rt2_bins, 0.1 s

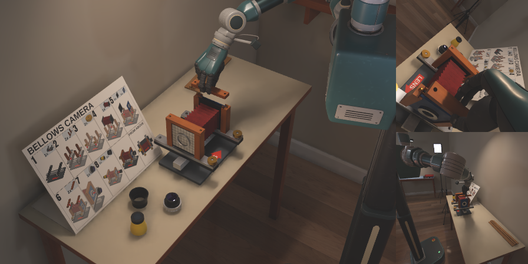R 460 -227 241, 13 -5 -99, 34 94 -1, 21, tips 15 26 125, 24 63 125, 7 62 126, -10 43 56, -22 42 51. Base. Camera 161 1123 1293, 18 -72 -67, -97 -24 0

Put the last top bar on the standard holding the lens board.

0 126 129 123 129 128 128 238 128 128 128 128 128 129 128 127 127 128 128 128 128 128 128 128 128 128
